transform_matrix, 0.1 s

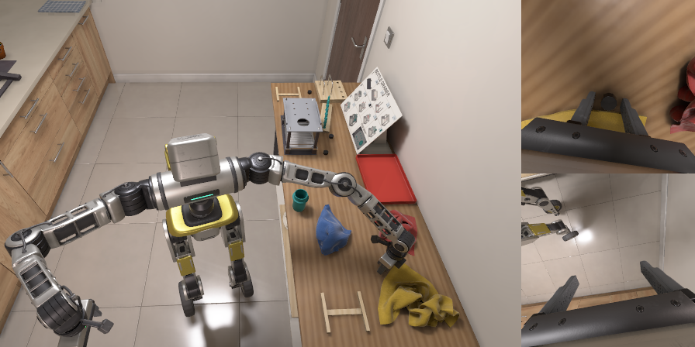R 420 -371 283, 0 0 -100, 97 -23 0, 110. L 412 633 16, 0 0 -100, -37 93 0, 46. Base. Camera 785 -54 1238, -61 23 -76, 32 95 3
right matrix: 0.226 0.974 0.000 0.420 0.974 -0.226 0.000 -0.371 0.000 0.000 -1.000 0.283; gripper: 0.110
left matrix: -0.929 -0.370 -0.005 0.412 -0.370 0.929 -0.001 0.633 0.005 0.001 -1.000 0.016; gripper: 0.046
base: 0.000 0.000 0.000

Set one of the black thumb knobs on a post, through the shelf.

left gripper: 0.006
